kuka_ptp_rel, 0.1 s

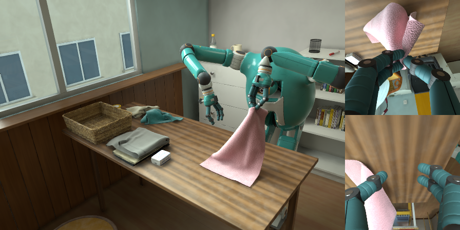R joints 113 75 -99 118 108 -52 -122, 439 -142 904, 1 34 -94, -100 -1 -1, 50, tips 0 -34 146, 12 33 147, -12 33 147. L joints 106 59 -56 114 -99 100 150, 508 119 1068, 42 0 -91, 25 96 12, 0, tips 0 10 146, 12 -4 146, -12 -6 146. Torso joints 435. Base. Camera 1603 653 1557, -66 -64 -40, -67 74 -6

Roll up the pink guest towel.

R: GRIP(50.8)
L: PTP_REL {A1 -0.19, A2 0.14, A3 0.19, A4 -0.02, A5 -0.41, A6 -0.21, A7 1.76}
